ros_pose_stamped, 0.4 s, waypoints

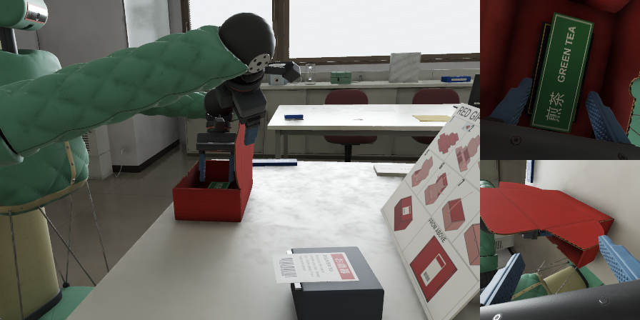R 817 -97 1019, -35 67 -66, 55 -42 -72, 94. L 667 84 819, 9 -37 -93, -97 -25 0, 69. Base. Camera 1106 -775 1142, -38 88 -28, 92 39 -3
right_pose: {position: {x: 0.8173, y: -0.0969, z: 1.0185}, orientation: {x: -0.842, y: -0.348, z: 0.038, w: 0.412}}
right_gripper: {position: 0.0941}
left_pose: {position: {x: 0.6671, y: 0.0843, z: 0.8188}, orientation: {x: 0.774, y: -0.602, z: 0.152, w: 0.120}}
left_gripper: {position: 0.0690}
base: {forward: 0.0000, left: 0.0000, turn_left: 0.000}

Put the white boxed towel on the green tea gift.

right_pose: {position: {x: 0.8162, y: -0.0973, z: 1.0191}, orientation: {x: -0.842, y: -0.348, z: 0.038, w: 0.411}}
left_pose: {position: {x: 0.6414, y: 0.1253, z: 0.8979}, orientation: {x: 0.806, y: -0.560, z: 0.157, w: 0.111}}
left_gripper: {position: 0.0888}
base: {forward: -0.0001, left: 0.0000, turn_left: 0.001}
